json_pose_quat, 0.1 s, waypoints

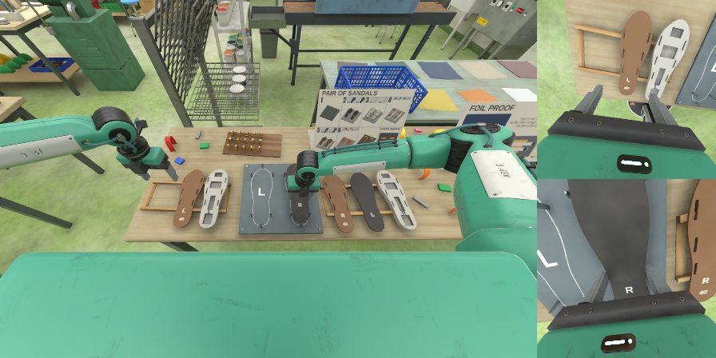R 463 -126 857, 0 -2 -100, 0 -100 2, 70. L 455 358 1012, -1 0 -100, -4 -100 0, 86. Base. Head 0 57. Camera 125 1 1505, 55 0 -84, 0 -100 0
{"right": {"position": [0.463, -0.126, 0.857], "rotation": [0.010, 1.000, -0.001, 0.000], "gripper": 0.070}, "left": {"position": [0.455, 0.358, 1.012], "rotation": [0.000, 1.000, -0.018, -0.003], "gripper": 0.086}, "base": [0.000, 0.000, 0.000], "head": [0.000, 0.991]}

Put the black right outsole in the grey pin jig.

{"right": {"position": [0.463, -0.126, 0.838], "rotation": [0.010, 1.000, 0.000, 0.001], "gripper": 0.061}, "left": {"position": [0.455, 0.358, 1.011]}, "base": [0.000, 0.000, 0.001], "head": [-0.004, 0.990]}
